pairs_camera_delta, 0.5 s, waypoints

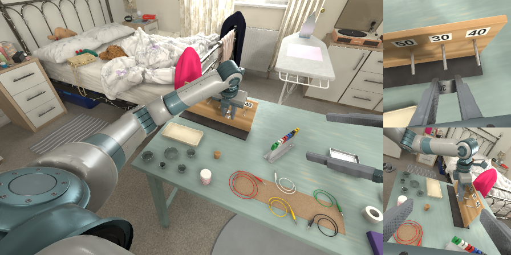R 334 22 461, -63 -17 76, 62 -71 35, 128. L 168 -57 819, 17 45 87, 88 33 -35, 29. Camera 640, 1 -74 -67

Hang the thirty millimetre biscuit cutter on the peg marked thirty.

R: position x=-1 y=+0 z=+0 rotation rx=+0.0 ry=-0.1 rz=+0.0 | L: position x=+8 y=-6 z=+8 rotation rx=+0.1 ry=+0.2 rz=-0.1 grip=-8
